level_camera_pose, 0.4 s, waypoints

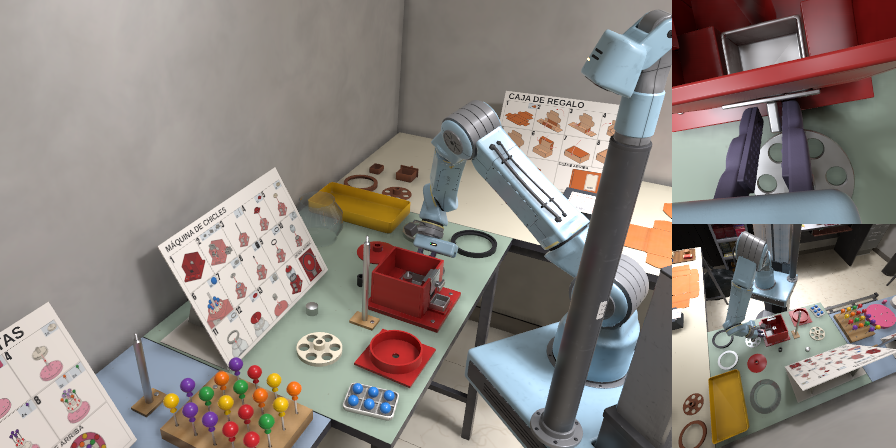R 209 880 1282, -30 79 -53, -87 0 50, 17. Base. Camera 918, 0 50 86, 100 0 0
R552720571470579447413500550017 B500500500

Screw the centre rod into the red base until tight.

R553717572470579447413500549017
